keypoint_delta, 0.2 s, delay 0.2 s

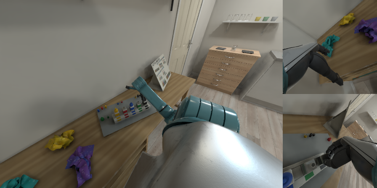R 25 482 560, 0 100 0, 48 0 88, 21, tips 15 29 124, 24 66 125, 6 65 125. L -352 456 -90, 5 100 -3, 86 -6 -50, 96, tips 15 12 123, 21 -106 124, 4 -106 125. Base. Head -60 38. Camera 1370, 0 61 79, 100 0 0

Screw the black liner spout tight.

R502501499539499491462499511t500496500i500504500m500505500 L500500500 B500500500
